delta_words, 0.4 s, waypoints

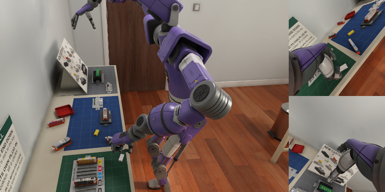R -351 344 1329, 0 100 0, -99 0 -17, 96, tips 15 -12 123, 21 106 124, 4 106 125, -13 107 122. L -77 726 692, -4 100 1, 98 4 -19, 13, tips 17 -27 107, 17 -67 108, 6 -43 74, -10 -40 66. Base. Camera 773, 2 52 85, 100 -4 0

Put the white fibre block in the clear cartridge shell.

R right 0 L left 2 down 44 near 1 tipaway 0 open 1t500500500i500500500m500500500r500501499 B500500500
